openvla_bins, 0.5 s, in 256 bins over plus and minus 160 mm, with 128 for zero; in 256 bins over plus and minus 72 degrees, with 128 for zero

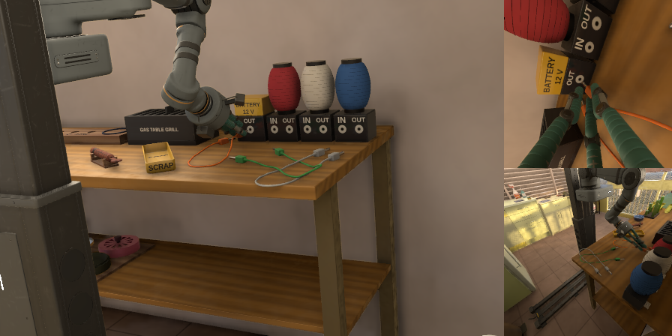R -39 -107 1659, 43 26 86, 70 50 -50, 19. Base. Camera 1127, -10 -96 -24

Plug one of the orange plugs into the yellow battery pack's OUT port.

134 123 139 128 128 128 0 128 128 128
